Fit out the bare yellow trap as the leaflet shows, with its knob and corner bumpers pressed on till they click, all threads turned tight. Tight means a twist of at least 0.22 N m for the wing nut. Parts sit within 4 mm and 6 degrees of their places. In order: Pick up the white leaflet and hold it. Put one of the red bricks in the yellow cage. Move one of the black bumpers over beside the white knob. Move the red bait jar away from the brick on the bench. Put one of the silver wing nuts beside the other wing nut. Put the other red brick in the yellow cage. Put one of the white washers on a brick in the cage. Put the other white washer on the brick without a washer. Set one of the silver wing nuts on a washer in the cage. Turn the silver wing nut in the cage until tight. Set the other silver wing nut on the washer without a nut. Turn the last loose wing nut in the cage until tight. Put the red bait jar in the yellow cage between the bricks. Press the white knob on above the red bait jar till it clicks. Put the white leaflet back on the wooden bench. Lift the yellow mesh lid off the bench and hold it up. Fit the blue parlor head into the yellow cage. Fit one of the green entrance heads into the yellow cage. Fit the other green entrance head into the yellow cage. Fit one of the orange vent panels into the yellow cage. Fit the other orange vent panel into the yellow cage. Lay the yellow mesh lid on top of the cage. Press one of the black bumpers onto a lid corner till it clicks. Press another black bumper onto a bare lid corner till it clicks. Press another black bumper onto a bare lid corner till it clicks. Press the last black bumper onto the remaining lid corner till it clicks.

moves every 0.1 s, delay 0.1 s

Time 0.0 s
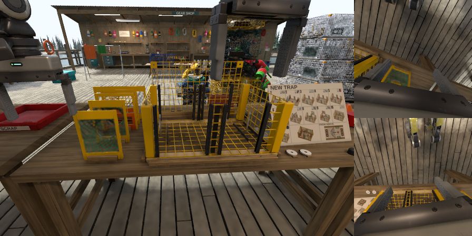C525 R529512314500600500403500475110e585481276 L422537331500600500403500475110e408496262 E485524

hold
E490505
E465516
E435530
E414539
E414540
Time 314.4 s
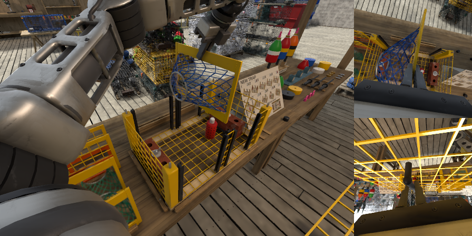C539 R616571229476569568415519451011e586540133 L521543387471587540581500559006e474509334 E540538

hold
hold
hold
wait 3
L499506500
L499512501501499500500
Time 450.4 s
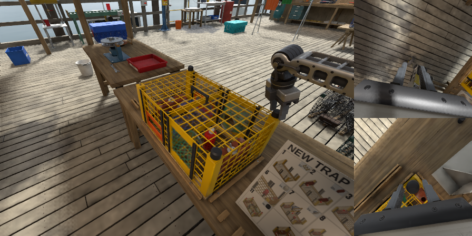C541 R594592363529596502508500400048e606538295 L388573266500600500573500569033e373533197 E487540

R498485501499499502500
R503474497499501501500
R516470488500506500500
R531477478500511498500
R542499469499514497500
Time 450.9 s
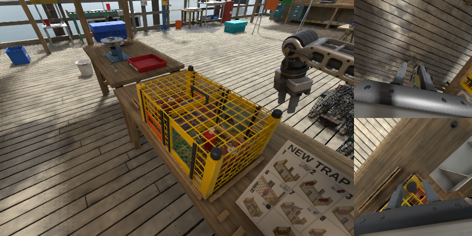C541 R599581360528596500502500400048e608535293 L388573266500600500573500569033e373533197 E487540

R547519464499516497500
R547531463499516496500
R544534463498516496500
R542535462498515497500
R541535461499515497503
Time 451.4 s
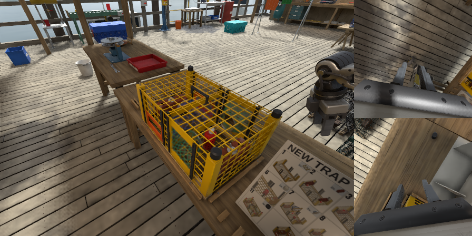C541 R623593341533594489473498404048e619536278 L388573266500600500573500569033e373533197 E487540

R540535460499515496500
R539534459498516496500
R538534458498516497500
R537535457498515497500
R535535455498515497500
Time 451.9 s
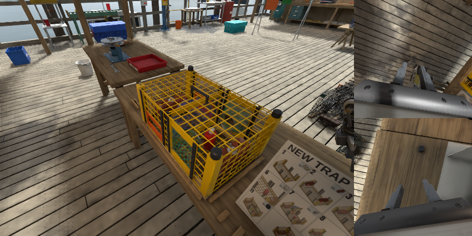C541 R645612318534591477446498416051e624535265 L388573266500600500573500569033e373533197 E487540

R533534455498516497500
R533534455498516497500
R532534456497515497500
R529532459498513497500
R524529466498511498500
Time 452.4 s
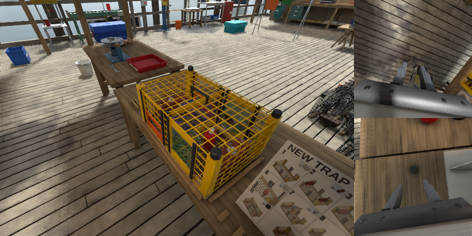C541 R664633292530588462423499436051e625537263 L388573266500600500573500569033e373533197 E487540

R516524476499508499500
R509518487499504499500
R503509495
R500502499
R500499500
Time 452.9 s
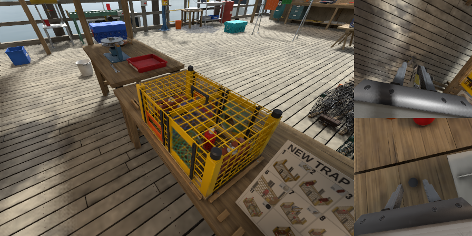C541 R669641285528587459418499442051e623542267 L388573266500600500573500569033e373533197 E487540

hold
hold
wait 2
R502511499501501499500
R503521497
R504526496e491520515
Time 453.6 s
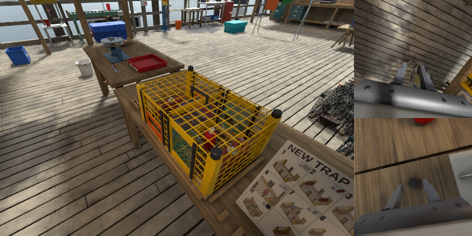C541 R670645284528587459418500443051e622545269 L388573266500600500573500569033e373533197 E487540

R505524495
R504520497
R503517495500501499500
R502510497
R500503499500500500500
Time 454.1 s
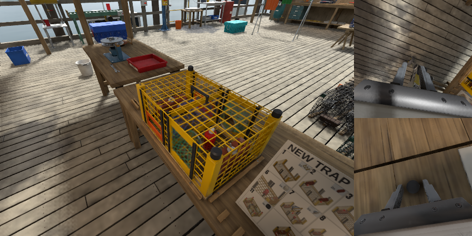C541 R671654282528587459417501444051e618553273 L388572266500600500573500569033e373533197 E487540

R500500500
R500500500500500500460
R500500500500500500460
R500500500500500500460
R500500500500500500490
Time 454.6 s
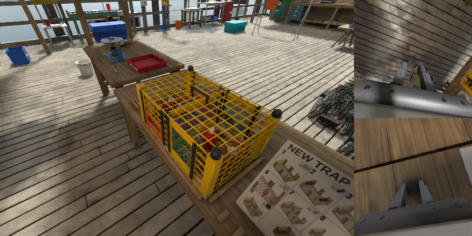C541 R671655282528587459417500444030e618554273 L388572266500600500573500569033e373533197 E487540

R500500500500500500490
R500500500500500500490
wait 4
R500488500
R500476500
R500472500
R499477500
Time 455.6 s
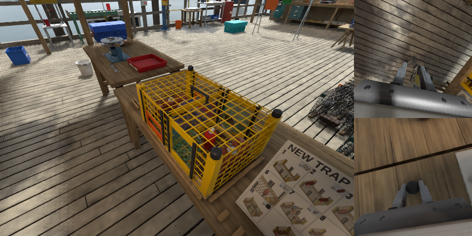C541 R671648282529587459417501444030e620549271 L388572266500600500573500569033e373533197 E487540

R500487500
hold
hold
hold
hold
B500500505
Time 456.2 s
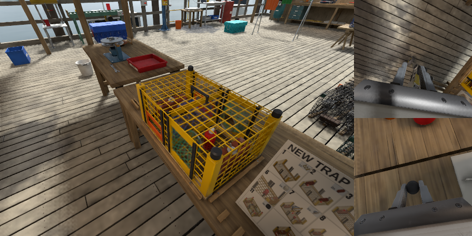C541 R671643282528587459417500444030e622543268 L388572266500600500573500569033e373533197 E487540

B501500519
B502500537
R499499502 L499500499 B503500551
B503500554
B502500547
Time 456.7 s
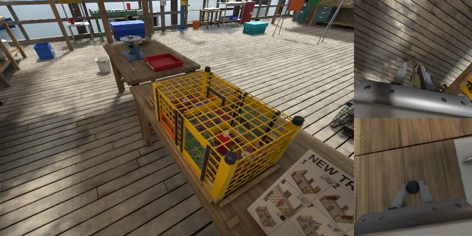C541 R671643283528587459417500444030e623543265 L388572265500600500573500569033e373533199 E487540

B501500531
R500501499 B502500512
R501501498 L501500501 B512500503
B528500504
B542501509
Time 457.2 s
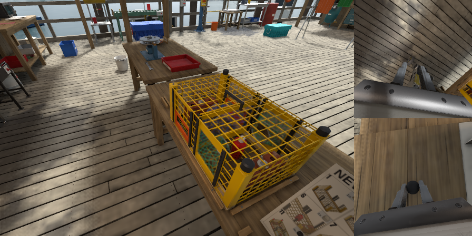C540 R671644283528587459417501444030e622543268 L388572266500600501573500569033e373533196 E487540

B548501511
B545500511
B534500508
B518500504
hold
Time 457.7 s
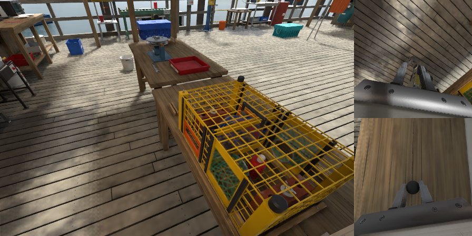C541 R671644282528586459417500444030e622543267 L388573265500600500573500569033e373533196 E487540

hold
hold
hold
hold
hold
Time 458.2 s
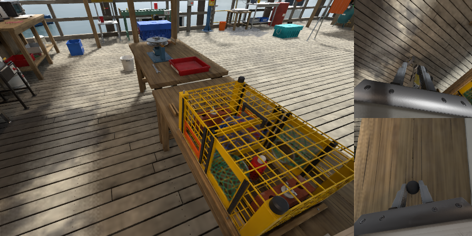C541 R671643282528587459417500444030e622543268 L388572266500600500573500569033e373533197 E487540

R499488506500497500500
R497475513500494501500
R496461520501492501500
R495451525501490501500
R494445529501488502500
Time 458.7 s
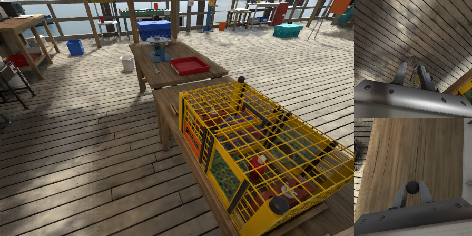C541 R670628290532587463425500434030e625535261 L388572266500600500573500569033e373533197 E487540

R493443531500486502500
R491447537500484502500
R487454544501481502500
R481464551501477502500
R475472556500475502500
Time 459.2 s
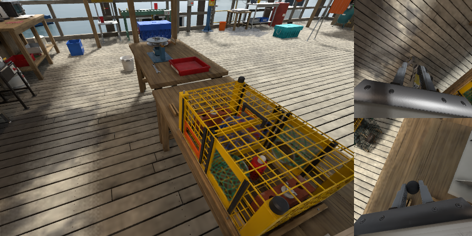C541 R665603309538589475446499416030e626531256 L388572266500600500573500569033e373533197 E487540

R471479559500474502500
R469483559501473502500
R466484557501473502500
R463484555501473502500
R460485553501474502500
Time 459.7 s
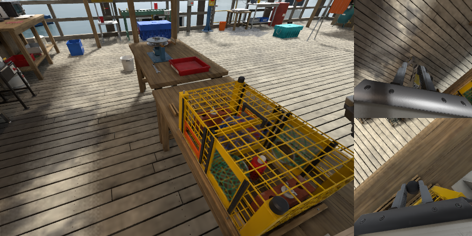C541 R646591343542591498498498400030e622536272 L388572266500600500573500569033e373533197 E487540

R457485551501474501500e487501528
R454487548501474501500
R451489546501474501500
R448493544501474501500
R446495542501474500500
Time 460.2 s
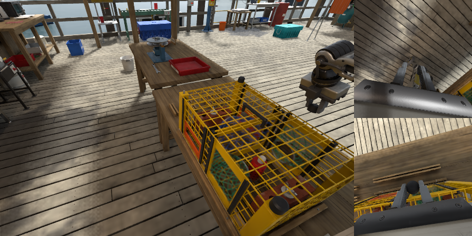C541 R623585366537592516541500409030e615537284 L388572266500600500573500569033e373533197 E487540

R444496539501474500500
R443495536501474500500
R441495533502474500500
R439496530502475500500
R437496526502475500500
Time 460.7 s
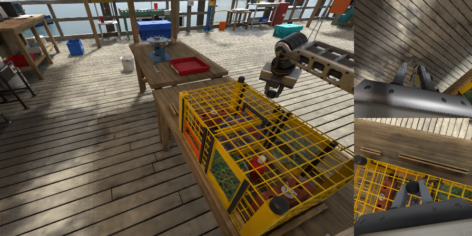C541 R592583386525591533579501439030e603538298 L388572266500600500573500569033e373533197 E487540

R436495523502475500500
R435495519502475500500
R434495516502476500500e473497516
R433495513502476500500e472496515
R433495511502476499500
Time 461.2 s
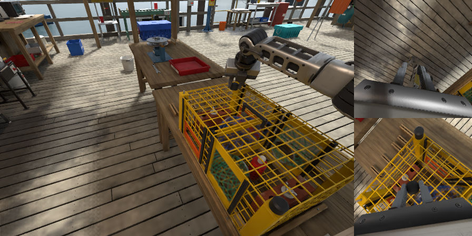C541 R553580397505590544599502485030e585538310 L388573266500600500573500569033e373533197 E487540

R432495508503476499500
R433496504503477500500
R437496501503478500500
R442496500503480500500
R456496499502485500500
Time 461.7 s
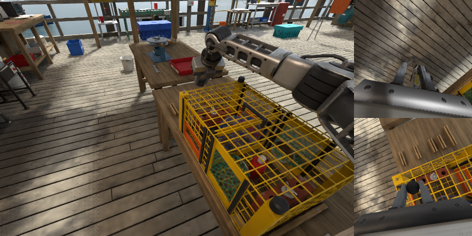C541 R521578400488588547597500524030e571537315 L388572266500600500573500569033e373533197 E487540

R470497499501490500500
R485499499501495500500
hold
hold
hold
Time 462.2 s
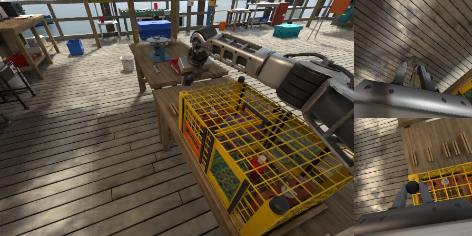C541 R510577399482587547593499536030e563537317 L388572266500600500573500569033e373533197 E487540

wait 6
R501499500
hold
hold
hold
R497506505
R495513510500500501500
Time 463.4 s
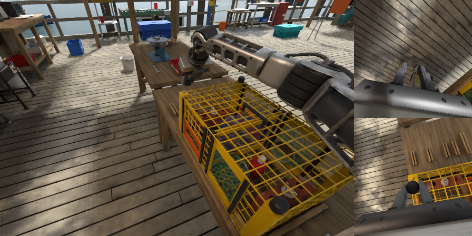C541 R510577399482587547593499536030e564537317 L388572266500600500573500569033e373533197 E487540

R493518513
R493518514
R495516510
R497513506
R499507503
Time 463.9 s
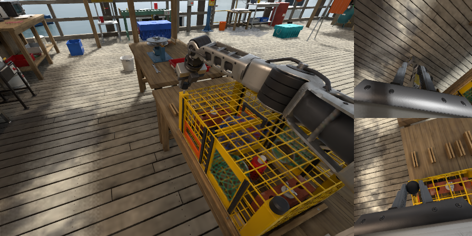C541 R507586405482587546593500536030e553540317 L388572266500600500573500569033e373533197 E487540

hold
hold
R500501499
R500503500
R500505500
R500505500
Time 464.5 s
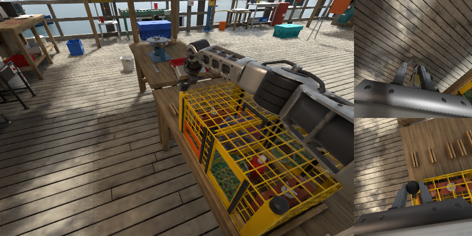C541 R507587406482587547593500536030e552541317 L388572266500600500573500569033e373533197 E487540

R500505500
hold
hold
R500500500
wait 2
R500502500
